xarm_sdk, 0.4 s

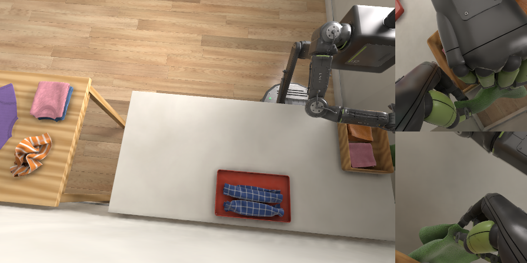R 446 232 157, 27 40 -88, 0 91 42, 0, tips 14 43 124, 16 62 126, 7 45 63, -10 43 56, -22 42 51. L 526 234 157, 0 41 -91, 0 91 41, 2, tips 13 -30 125, 17 -50 125, 7 -45 63, -10 -43 56, -22 -42 51. Base. Camera 784 -716 1125, -29 -3 -96, -10 99 0
right.set_servo_cartesian([446.5, 232.2, 157.0, 154.6, 14.1, 173.1])
right.set_gripper_position(0)
right.move_thumb(14.2, 43.1, 123.7)
right.move_index(15.6, 61.7, 125.6)
right.move_middle(6.9, 44.7, 63.0)
right.move_ring(-10.3, 43.1, 56.0)
right.move_little(-22.0, 42.0, 51.1)
left.set_servo_cartesian([526.0, 234.3, 157.4, 155.9, 0.0, -179.9])
left.set_gripper_position(21)
left.move_thumb(13.1, -30.2, 125.4)
left.move_index(16.8, -50.1, 125.3)
left.move_middle(6.7, -45.0, 62.6)
left.move_ring(-9.7, -42.7, 56.0)
left.move_little(-22.0, -42.0, 50.8)
base.move(0.0, 0.0, 0.0)

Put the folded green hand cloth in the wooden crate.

right.set_servo_cartesian([446.8, 195.8, 137.8, 155.3, 14.2, 173.8])
right.move_thumb(16.8, 63.1, 115.5)
right.move_index(19.0, 39.2, 116.9)
right.move_middle(6.9, 44.3, 63.4)
right.move_ring(-10.5, 43.4, 55.9)
right.move_little(-21.4, 41.5, 51.3)
left.set_servo_cartesian([526.4, 198.0, 137.8, 156.7, 0.0, -179.9])
left.set_gripper_position(0)
left.move_thumb(17.0, -57.5, 115.4)
left.move_index(21.4, -27.6, 114.5)
left.move_middle(6.7, -44.8, 63.2)
left.move_ring(-9.9, -42.3, 56.1)
left.move_little(-21.4, -41.2, 51.4)
base.move(0.0, -0.1, 0.0)
